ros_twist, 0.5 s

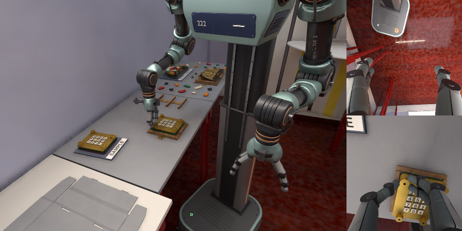R 211 -304 55, 0 0 -100, -84 -55 0, 16, tips 0 -19 146, 12 14 147, -12 16 146. L 263 250 116, 0 0 -100, -21 98 0, 126, tips 0 75 145, 12 -74 147, -12 -74 147. Base. Camera 735 385 621, -59 -61 -53, -69 72 -6

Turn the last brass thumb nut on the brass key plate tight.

right_twist: {linear: {x: -0.002, y: 0.000, z: 0.001}, angular: {x: -0.01, y: -0.01, z: 2.12}}
right_gripper: {position: 0.022}
right_thumb: {thumb_x: 0.000, thumb_y: -0.002, thumb_z: -0.002}
right_index: {index_x: 0.000, index_y: 0.003, index_z: 0.000}
right_middle: {middle_x: 0.000, middle_y: 0.000, middle_z: 0.000}
left_twist: {linear: {x: 0.000, y: 0.000, z: 0.000}, angular: {x: 0.00, y: 0.00, z: 0.00}}
left_gripper: {position: 0.126}
left_thumb: {thumb_x: 0.000, thumb_y: 0.000, thumb_z: 0.000}
left_index: {index_x: 0.000, index_y: 0.000, index_z: 0.000}
left_middle: {middle_x: 0.000, middle_y: 0.000, middle_z: 0.000}
cmd_vel: {linear: {x: 0.000, y: 0.000}, angular: {z: 0.000}}
